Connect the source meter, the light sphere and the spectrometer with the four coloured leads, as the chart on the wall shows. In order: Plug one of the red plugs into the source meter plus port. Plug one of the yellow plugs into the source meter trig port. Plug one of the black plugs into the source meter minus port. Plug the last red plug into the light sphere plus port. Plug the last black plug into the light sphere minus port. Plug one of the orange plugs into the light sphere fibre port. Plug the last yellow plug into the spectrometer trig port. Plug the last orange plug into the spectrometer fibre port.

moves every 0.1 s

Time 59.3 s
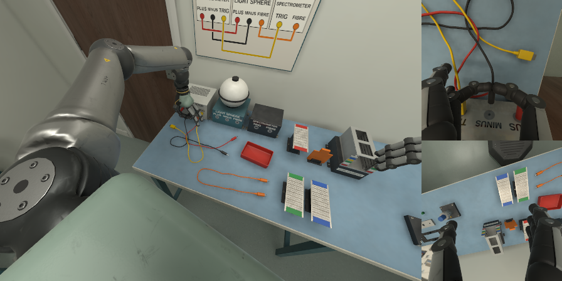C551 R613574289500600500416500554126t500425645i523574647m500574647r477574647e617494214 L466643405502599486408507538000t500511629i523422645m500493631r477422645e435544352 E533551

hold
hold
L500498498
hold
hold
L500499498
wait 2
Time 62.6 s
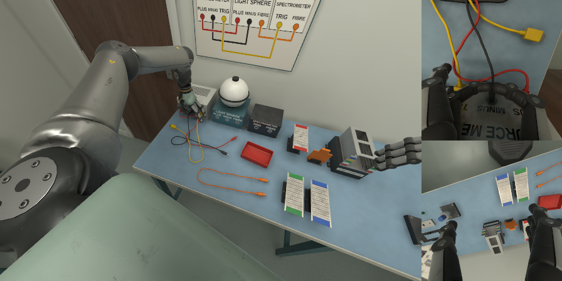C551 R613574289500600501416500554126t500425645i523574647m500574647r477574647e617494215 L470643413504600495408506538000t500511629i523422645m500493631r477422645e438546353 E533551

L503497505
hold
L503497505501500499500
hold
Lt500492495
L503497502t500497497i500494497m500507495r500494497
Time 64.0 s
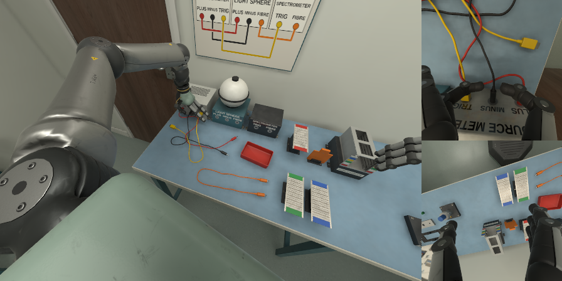C551 R613574289500600500416500554126t500425645i523574647m500574647r477574647e617494214 L468639407505600496408506539025t500523628i523397629m500480631r477397629e427542350 E533551

L504487478500505506500e501488499
L517491481500506507500
L527496483501507508500
L537498482502509508500
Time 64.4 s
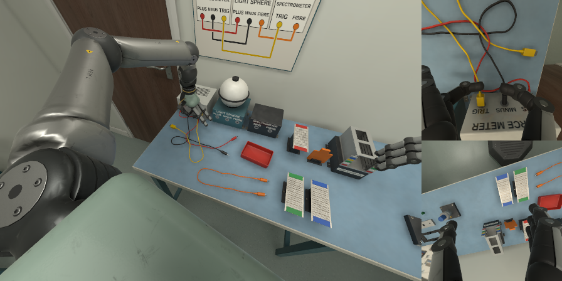C551 R613574289500600500416500554126t500425645i523574647m500574647r477574647e617494214 L474635400494600498412496547025t500522628i523397629m500480631r477397629e431538351 E533551

L544499480503510509500
L545498480503509510500e553491505
L545498480503509510500e558487501
L540499483503508508500e551492498
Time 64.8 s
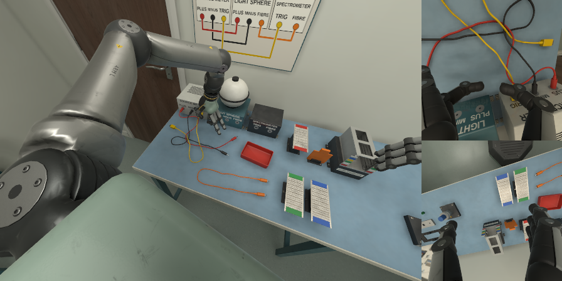C551 R613574289500600500416500554126t500425645i523574647m500574647r477574647e617494214 L491635392482598503420483558025t500522628i523397629m500480631r477397629e451534352 E533551

L534500485503506506500
L526502488502504504500
L518504491
L511504494
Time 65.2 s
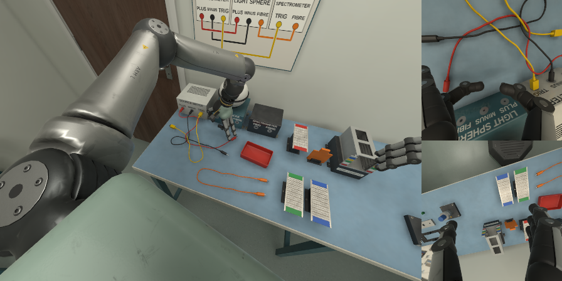C551 R613574289500600500416500554126t500425645i523574647m500574647r477574647e617494214 L506636386474596508427475563025t500522628i523397629m500480631r477397629e465535351 E533551

L506503497500500500500
L503502498
hold
L499499499
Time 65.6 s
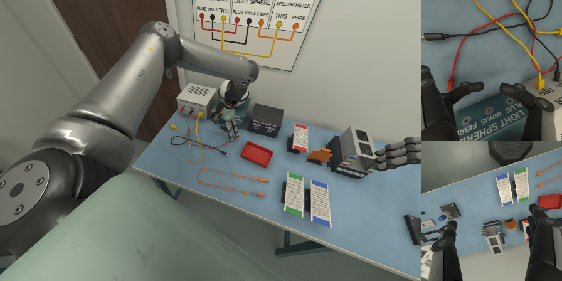C551 R613574289500600500416500554126t500425645i523574647m500574647r477574647e617494214 L508637386474596508427475563025t500522628i523397629m500480631r477397629e467535351 E533551

hold
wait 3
L498500500
hold
hold
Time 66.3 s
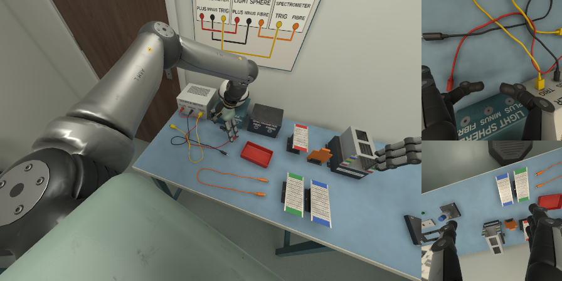C551 R613574289500600500416500554126t500425645i523574647m500574647r477574647e617494214 L507638386474596508427475563025t500522628i523397629m500480631r477397629e467535351 E533551

hold
L499501500
L499503500
L499508501500500501500
L500511501
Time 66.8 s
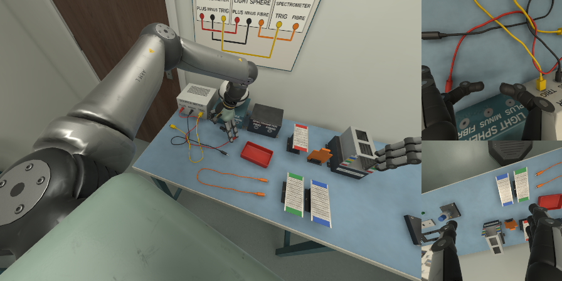C551 R613574289500600500416500554126t500425645i523574647m500574647r477574647e617494214 L507640386473596508427474563025t500522628i523397629m500480631r477397629e468537351 E533551

L500512501
L499512500
L499510499500500500500
L499507499
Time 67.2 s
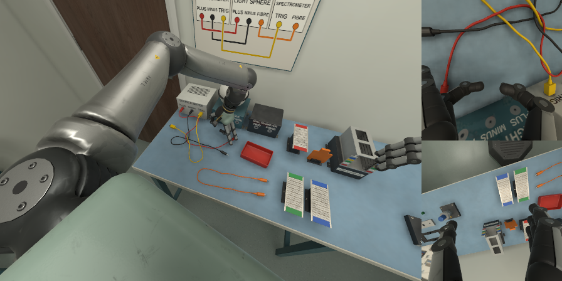C551 R613574289500600500416500554126t500425645i523574647m500574647r477574647e617494214 L507645387473596508427474563025t500522628i523397629m500480631r477397629e470540351 E533551

L499505499
L499503499
hold
hold
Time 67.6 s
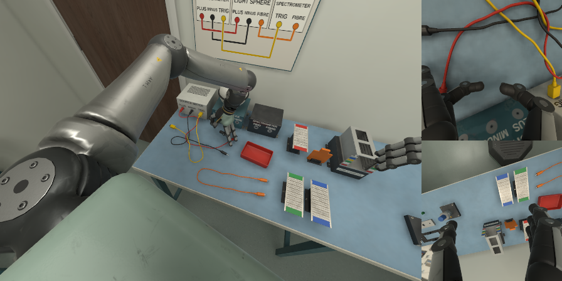C551 R613574289500600500416500554126t500425645i523574647m500574647r477574647e617494214 L507647387473596508427474564025t500522628i523397629m500480631r477397629e470542351 E533551

hold
L498499501
L496499504
L492499508
L489499512r500501501
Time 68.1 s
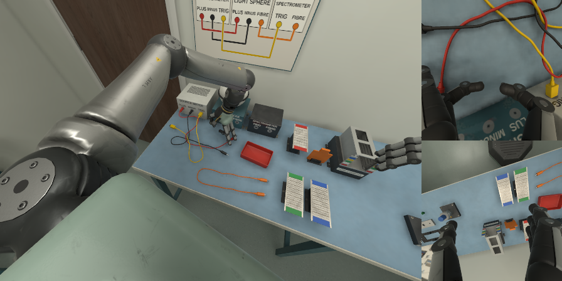C551 R613574289500600501416500554126t500425645i523574647m500574647r477574647e617494214 L506647389473596508427474564025t500522628i523397629m500480631r477396628e469542352 E533551

L486499516r500501501
L484500518r500502502
L486498516
L489495512
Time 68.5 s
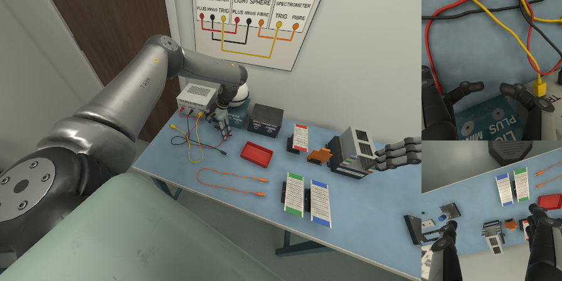C551 R613574289500600500416500554126t500425645i523574647m500574647r477574647e617494214 L500646396473596507427475564025t500522628i523397629m500480631r477396628e467542352 E533551

L493488507500501499500
L497483502500502498500e495489500
L502485497499503496500e492489500
L506490493498504493500e488493501
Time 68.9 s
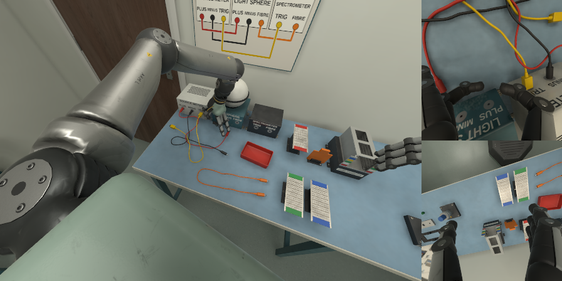C551 R613574289500600500416500554126t500425645i523574647m500574647r477574647e617494214 L499641398477597508428477566025t500522628i523397629m500480631r477397629e463538352 E533551

L511496490498505491500e485495501
L516501488498506490500e485499501
L519504485497507489500
L520505484496507488500
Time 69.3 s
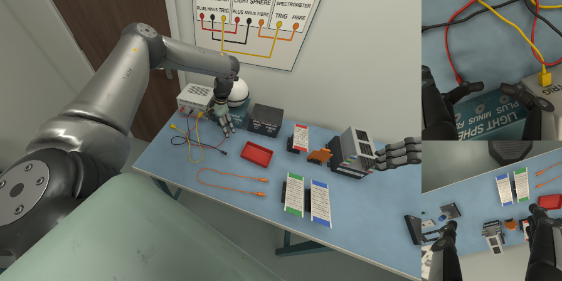C551 R613574289500600500416500554126t500425645i523574647m500574647r477574647e617494214 L506641393492599506432490573025t500522628i523397629m500480631r477397629e456537353 E533551

L519504485496506489500
L517504486496505490500
L513503489497503492500
L510502492498503494500
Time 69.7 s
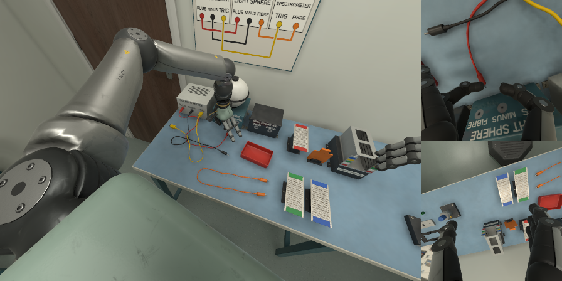C551 R613574289500600500416500554126t500425645i523574647m500574647r477574647e617494214 L514643388506600500437504578025t500522628i523397629m500480631r477397629e451539353 E533551

L506501495
L503500496499501498500
L502500497
hold
